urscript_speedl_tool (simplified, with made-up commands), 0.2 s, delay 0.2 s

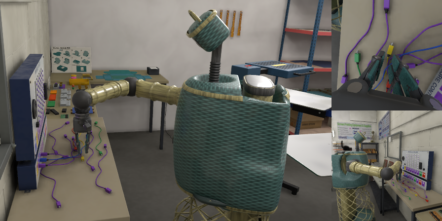R -354 647 1421, 1 100 -6, -97 0 -25, 21. Base. Camera 694, 2 30 95, 100 -5 0

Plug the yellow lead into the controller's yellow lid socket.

speedl(in_tool([0.000, 0.004, 0.036, 0.00, 0.00, 0.00]), a=5)
rq_move(208)
set_base([0.000, 0.000, 0.00])
